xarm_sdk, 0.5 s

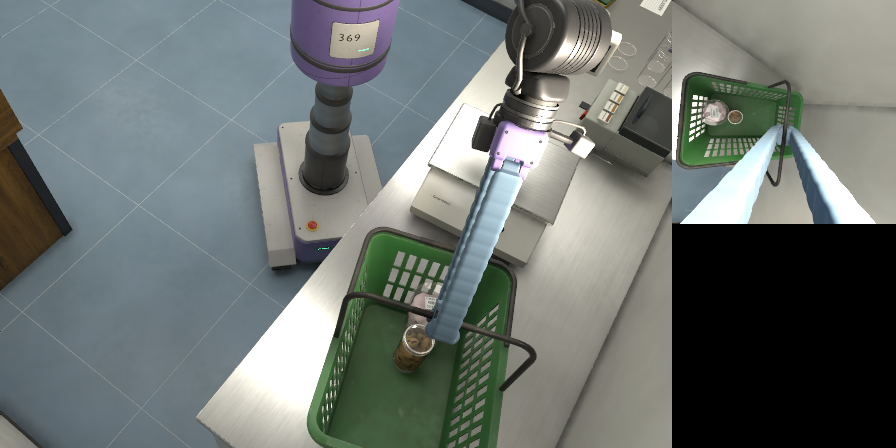R 1027 -72 1330, 46 -23 -86, 76 -39 52, 4. Camera 1296 -353 2116, -49 16 -86, 17 98 9
arm.set_servo_cartesian([1027.3, -71.9, 1330.4, 148.8, -0.4, 63.1])
arm.set_gripper_position(18)

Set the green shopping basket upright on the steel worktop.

arm.set_servo_cartesian([1049.4, -82.2, 1313.0, 147.9, -0.5, 63.2])
arm.set_gripper_position(0)
